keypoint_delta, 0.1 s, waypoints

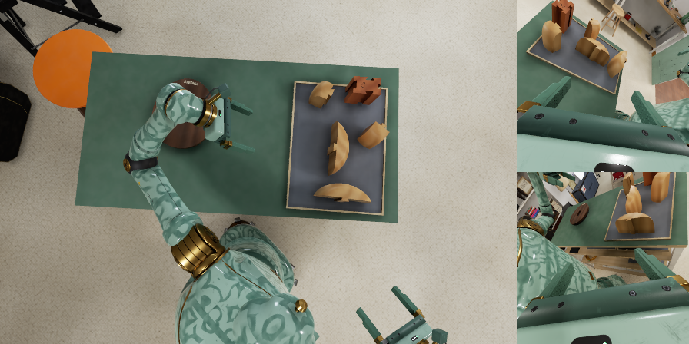R 314 884 -238, -48 52 70, 88 31 37, 110. L -22 879 208, 77 61 -16, 5 -31 -95, 110. Base. Camera 1171, 1 99 11, 100 -1 0

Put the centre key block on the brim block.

R499500500 L499500500501500500501500500 B503484423
